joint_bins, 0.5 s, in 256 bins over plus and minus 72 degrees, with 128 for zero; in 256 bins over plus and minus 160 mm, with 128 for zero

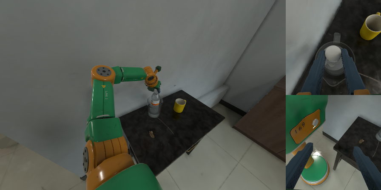R joints 121 44 -92 81 -18 97 -67, 280 -58 1192, -42 66 -62, 85 53 -1, 80. L joints -27 111 13 85 -95 46 43, 446 475 997, 51 30 -81, 50 -86 0, 30. Torso joints 802. Camera 99 77 1382, 40 66 -63, 86 -52 0

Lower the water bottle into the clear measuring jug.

128 126 128 126 128 128 128 255 122 129 130 125 130 124 127 70 128
